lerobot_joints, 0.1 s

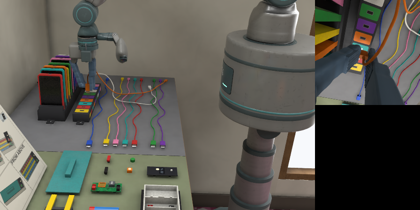R joints 0 58 89 -1 34 -88, 633 2 93, -1 -1 -100, -100 1 1, 15. Torso joints 325. Base. Camera 444 1160 539, -4 -91 -40, -100 2 4
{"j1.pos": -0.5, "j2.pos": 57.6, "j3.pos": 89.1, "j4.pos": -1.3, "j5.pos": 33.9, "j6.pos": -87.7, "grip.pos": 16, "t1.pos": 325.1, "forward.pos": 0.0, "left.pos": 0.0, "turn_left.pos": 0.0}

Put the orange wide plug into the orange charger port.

{"j1.pos": 1.0, "j2.pos": 59.7, "j3.pos": 86.6, "j4.pos": -2.5, "j5.pos": 34.4, "j6.pos": -88.2, "grip.pos": 0, "t1.pos": 325.0, "forward.pos": 0.1, "left.pos": -0.1, "turn_left.pos": 0.0}
